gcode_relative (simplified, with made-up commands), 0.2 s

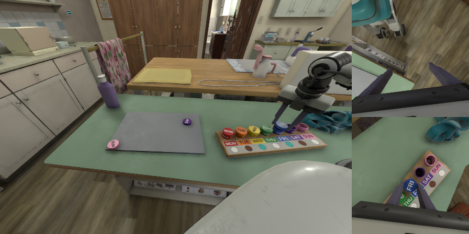R 217 -638 1007, 2 -19 -98, -99 -12 0, 44. L 380 270 1181, 0 0 -100, 0 100 0, 128. Head -32 40. Camera 143 -44 1363, 65 -40 -64, -52 -85 0

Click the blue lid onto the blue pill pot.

T1 G91 G1 X0.3 Y-0.5 Z-2.1 A0.0 B0.0 C0.0 S38.4
